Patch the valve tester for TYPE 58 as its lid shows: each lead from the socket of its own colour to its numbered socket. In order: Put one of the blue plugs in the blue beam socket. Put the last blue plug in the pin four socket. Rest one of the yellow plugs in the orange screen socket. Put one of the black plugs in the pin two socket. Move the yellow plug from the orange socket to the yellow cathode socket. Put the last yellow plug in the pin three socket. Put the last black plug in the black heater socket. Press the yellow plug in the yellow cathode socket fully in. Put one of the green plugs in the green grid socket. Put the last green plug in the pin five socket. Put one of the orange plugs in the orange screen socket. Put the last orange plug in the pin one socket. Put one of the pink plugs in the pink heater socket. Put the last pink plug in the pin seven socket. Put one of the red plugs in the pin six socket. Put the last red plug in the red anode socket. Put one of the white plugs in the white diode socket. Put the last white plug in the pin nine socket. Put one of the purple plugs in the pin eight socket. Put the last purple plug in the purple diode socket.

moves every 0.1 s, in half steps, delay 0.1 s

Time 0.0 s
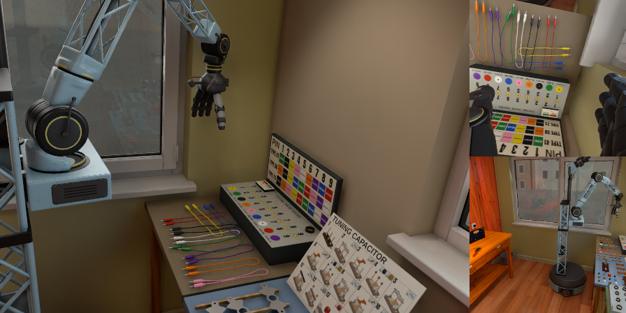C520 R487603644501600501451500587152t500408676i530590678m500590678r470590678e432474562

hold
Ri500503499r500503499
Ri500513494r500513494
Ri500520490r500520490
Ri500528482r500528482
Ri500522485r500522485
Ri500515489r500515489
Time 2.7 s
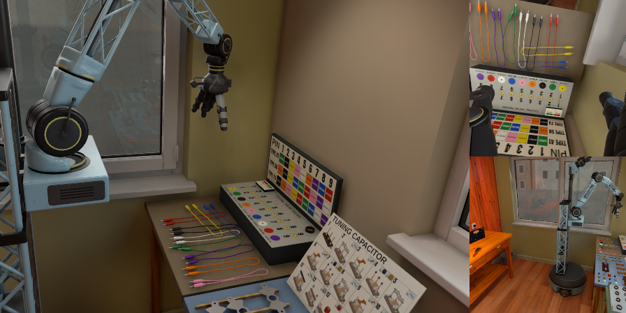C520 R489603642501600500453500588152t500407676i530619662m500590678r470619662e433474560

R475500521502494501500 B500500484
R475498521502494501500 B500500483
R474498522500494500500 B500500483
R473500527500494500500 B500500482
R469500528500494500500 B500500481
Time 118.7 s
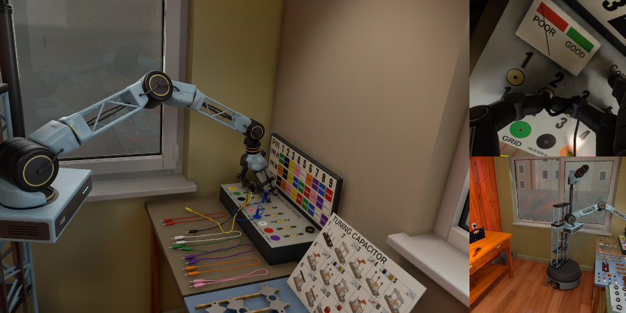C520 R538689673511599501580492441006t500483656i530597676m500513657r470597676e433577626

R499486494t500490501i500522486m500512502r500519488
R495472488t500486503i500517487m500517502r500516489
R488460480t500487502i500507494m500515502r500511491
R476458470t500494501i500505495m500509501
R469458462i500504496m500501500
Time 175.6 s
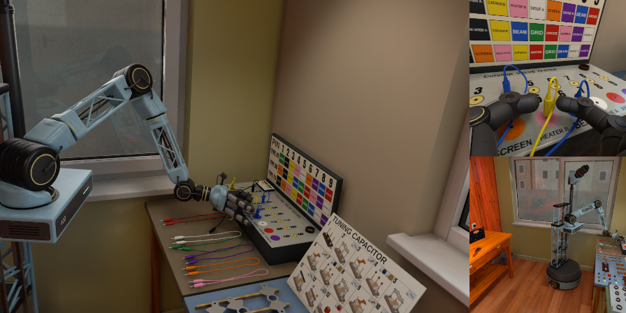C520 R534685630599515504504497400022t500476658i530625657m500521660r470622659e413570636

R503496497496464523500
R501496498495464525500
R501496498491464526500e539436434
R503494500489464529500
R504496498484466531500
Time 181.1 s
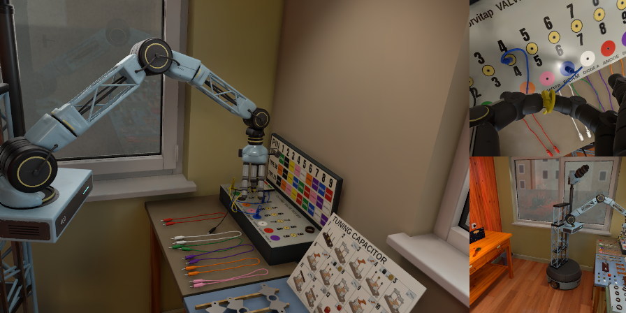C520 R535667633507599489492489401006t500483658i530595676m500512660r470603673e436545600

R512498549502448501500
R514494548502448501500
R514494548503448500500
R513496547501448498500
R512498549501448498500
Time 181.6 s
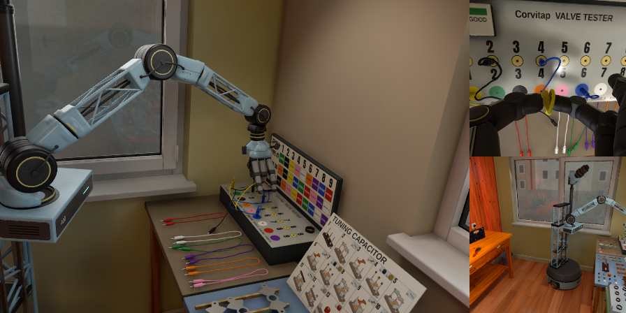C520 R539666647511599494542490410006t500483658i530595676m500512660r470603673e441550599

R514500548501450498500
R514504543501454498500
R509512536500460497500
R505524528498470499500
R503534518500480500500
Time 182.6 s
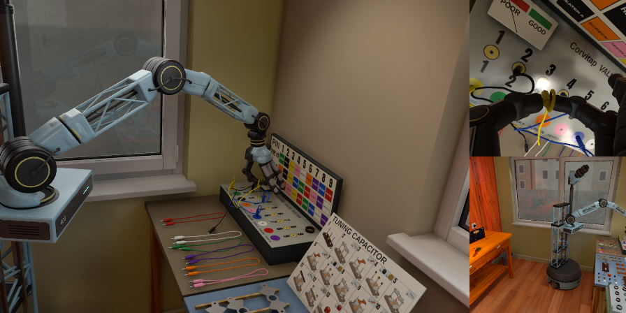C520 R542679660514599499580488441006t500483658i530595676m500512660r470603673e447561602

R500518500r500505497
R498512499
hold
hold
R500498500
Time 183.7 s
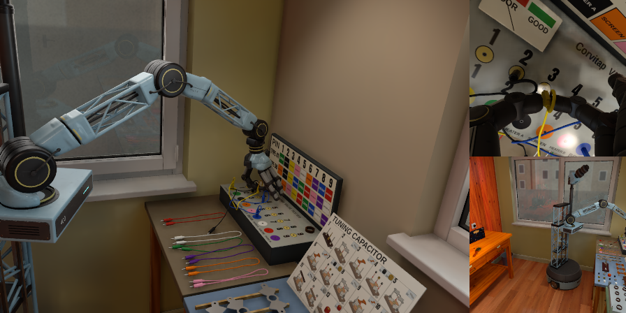C520 R542684660516599500579487440006t500483658i530595676m500512660r470608670e447562602

R500508500
R500506500
R500504500
hold
hold
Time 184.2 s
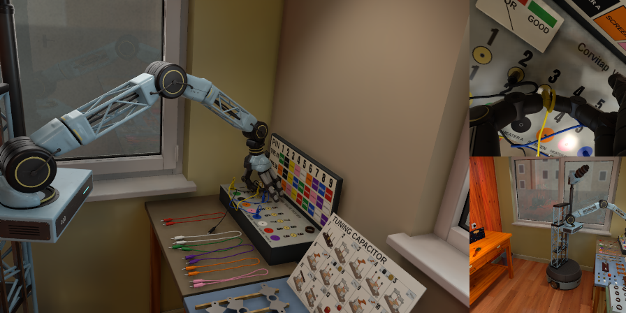C520 R542686661516599500579487440006t500483658i530595676m500512660r470608670e448563603

hold
R501508498
R501518498
R501524498502500501500
R501526498
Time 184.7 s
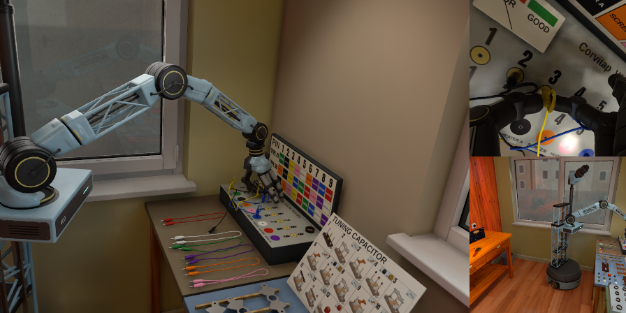C520 R543688661516599501579488440006t500483657i530595676m500513660r470608670e448564603

R498528496
R498530496500500500500
R497528497
R497526500
R500526500
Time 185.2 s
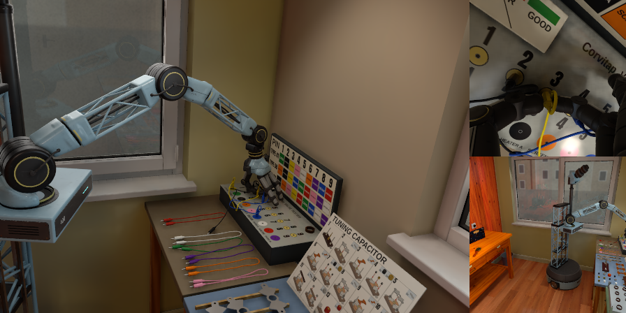C520 R542690661516599502579488440007t500483656i530595676m500514659r470608670e449565603

R504524498
hold
hold
R503512500t500511495i500502499m500480490r500502499
R501502498t500506498i500514493m500489495r500505496
R501494498t500497501i500524486m500502500r500513490
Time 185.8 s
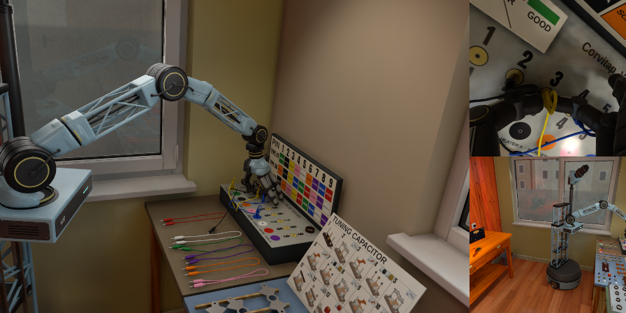C520 R543689661515599501579489440007t500483657i530598675m500513659r470608670e449565603

R501484496t500491501i500522486m500511501r500513490
R493470489t500485502i500517487m500516500r500512490
R487458481t500485503i500507494r500506495
R477458468t500492501m500506500r500505496
R474458460t500498499i500505496
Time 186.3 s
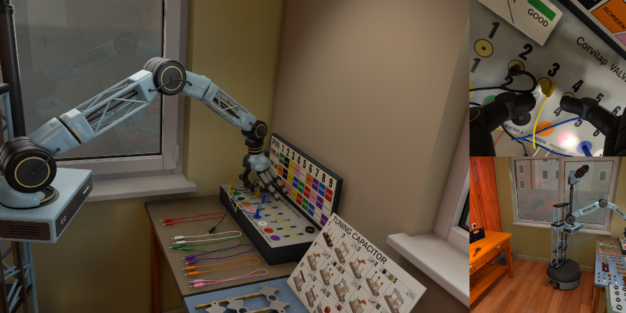C520 R540682657516599501579488440036t500469659i530621661m500528660r470618663e446557600

R470450457r500505496
R471440460t500502499r500505496
R477446468
R485460477
R493482489r500502498
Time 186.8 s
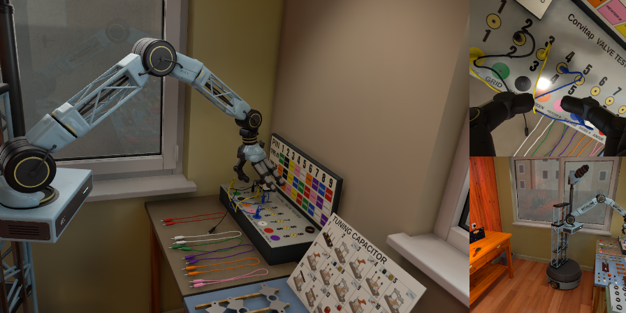C520 R534669648516599501579488440034t500470657i530625657m500528660r470623659e439542593

R497494497
hold
hold
R492502491
R481504482t500501500m500499500r500502498
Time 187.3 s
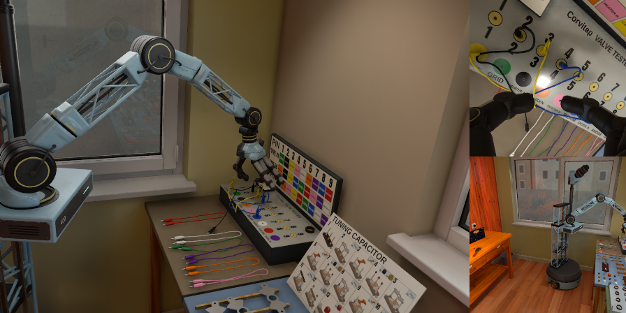C520 R533669647515599501579488440034t500470658i530625657m500528660r470623659e438541593

R464508468502502501500t500505500m500495500e488472477
R452510455502504501500
R435516438502504501500m500495500
R421518429503504503500t500503500m500496500
R415522424503504503500
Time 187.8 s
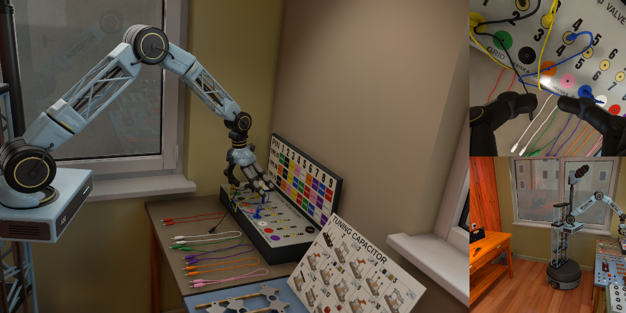C520 R518672634515599502578490438024t500475658i530625657m500522660r470622660e432531585

R419528422500504503500t500498500m500499500
R425542430500504503500t500501499i500497502m500496499r500501499
R433558439500504503500t500501500i500499500m500500501r500503497
R444576448500504503500t500501500m500499500r500503497
R454584459500502503500t500504499i500498502m500496498r500501499
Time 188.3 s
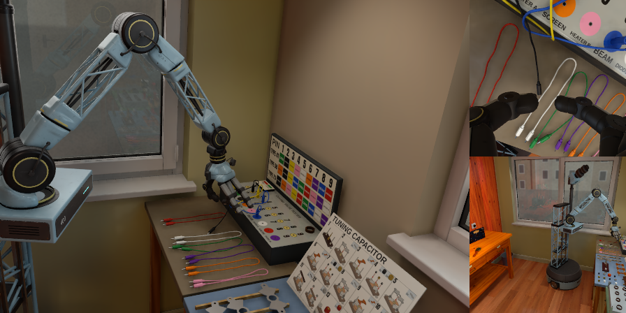C520 R501683618514599503576491435021t500476658i530623658m500520660r470621660e428525580

R464582468500502503500t500502500i500501499m500501500r500505496
R474570475t500501500i500501499
R482550485r500504496
R489532491
Ri500501500
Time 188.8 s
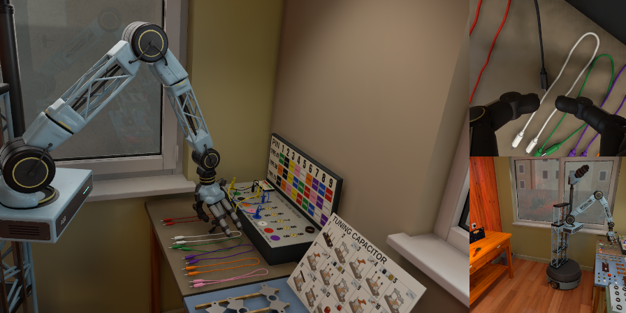C520 R494701611512599503575493434019t500477658i530624657m500520660r470625657e434531583

R500504497
hold
hold
R504504508496498502500
R510510516493494502500
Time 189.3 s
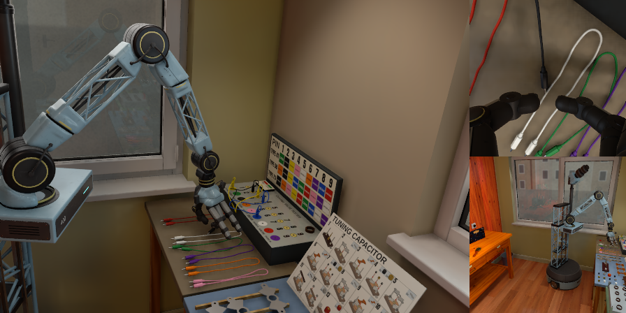C520 R493702611512599503575493435020t500477658i530625657m500520660r470625657e435532583

R517520527489490504500
R520526529488488505500
R516530524489492504500
R508530515493494502500t500502500m500499500
R503526505i500499501m500498499r500499501
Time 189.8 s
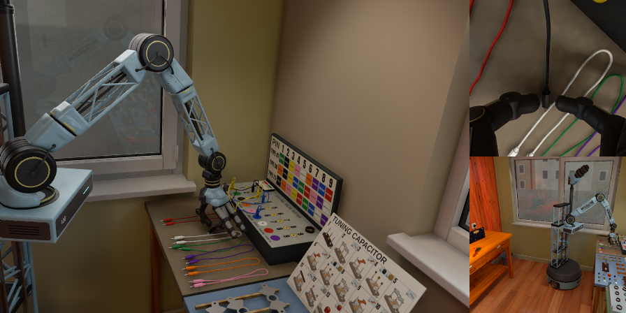C520 R497708617509599495580490441020t500477658i530625657m500520660r470625657e437540592

R502520501t500501500i500499500m500499500r500500501
R500514500t500501500m500498500r500499501
R500508500t500503499i500498502m500495498r500494505
Rt500500501i500503497m500499500r500499500
R500504497t500503499i500503497m500495498r500502499
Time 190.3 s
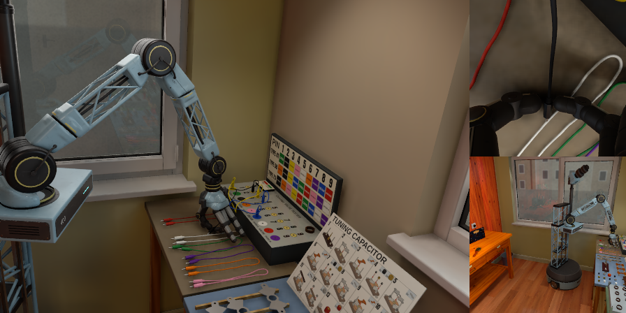C520 R497712618509599494581490442014t500480657i530620661m500517659r470619662e439544595

Rt500507497i500499500m500490495r500502498
Rt500511495i500496503m500483491r500497502
Rt500511495i500494504m500484491r500492506
R500498500t500511496i500495503m500484492r500492506
R500494500i500497502r500492506
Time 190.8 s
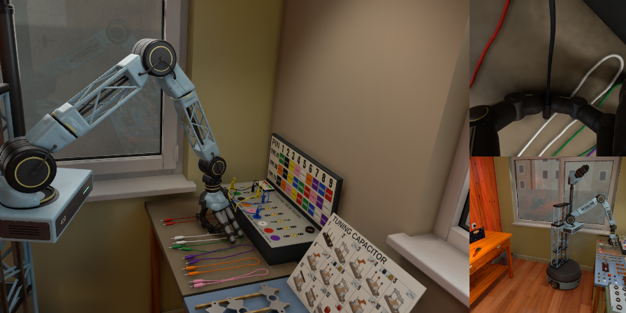C520 R497713617509599494581490442006t500483656i530611668m500513657r470615665e439544595

R500488500t500511495m500483491r500492505
R500482500t500511495i500501500r500492505
R500470500i500502499m500482490r500492505
R500460500r500492504
R500458500e487472481
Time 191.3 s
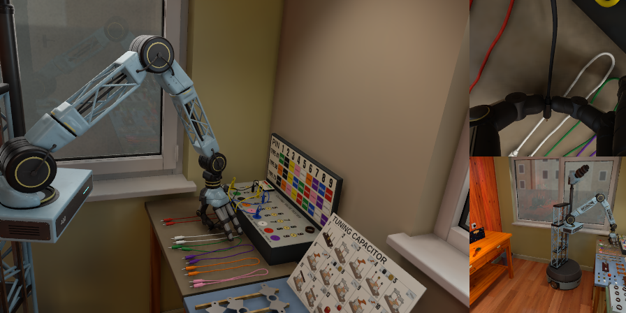C520 R497708617509599494581490442006t500484656i530608670m500514658r470604672e437542594

R500466500
R501478498t500511494r500495502
R500490500
hold
hold
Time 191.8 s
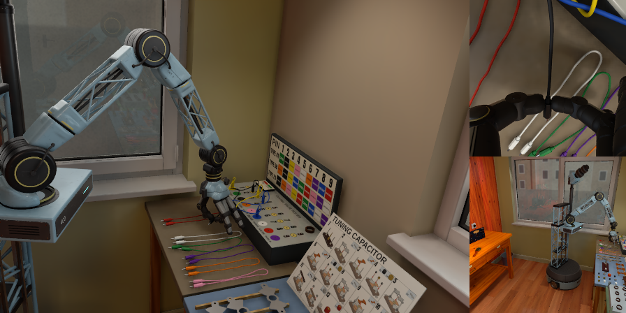C520 R497701617509599494581490442006t500484656i530608670m500514658r470595676e435537591

hold
R492486501500502503500
R482472503502504504500
R477464502503504503500
R479466503503504503500
R487480503
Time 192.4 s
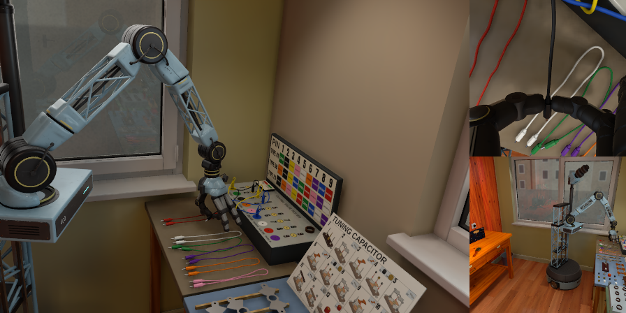C520 R494696618507600495580492440006t500484656i530608670m500514658r470595676e431532588

hold
hold
hold
R497498495
R493498489
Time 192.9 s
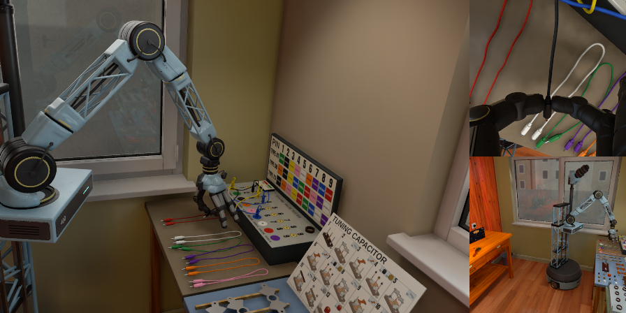C520 R493694618506600496579493440006t500484656i530608670m500514658r470595676e431531587

R488500483
R484500479
R482498477
R482498477
R487500481
